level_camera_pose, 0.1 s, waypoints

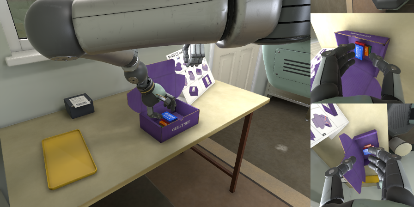R 146 254 882, -11 99 3, 41 7 -91, 30, tips 0 -25 145, 23 23 147, 0 23 146, -23 23 147. L 28 410 724, 41 83 37, -68 55 -48, 34, tips 0 27 145, 23 -25 146, 0 -25 146, -23 -25 146. Base. Camera 544, -1 46 89, 100 2 0
R537564471489599503541507409030t500500500i500500500m500500500r500500500 L507603431541583537432555452034t500500500i500500500m500500500r500500500 B500500500

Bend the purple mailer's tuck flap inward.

R522558474489599507548512413030i500499500 L503606433545579542435561455026t500498500i500502500m500502500r500502500
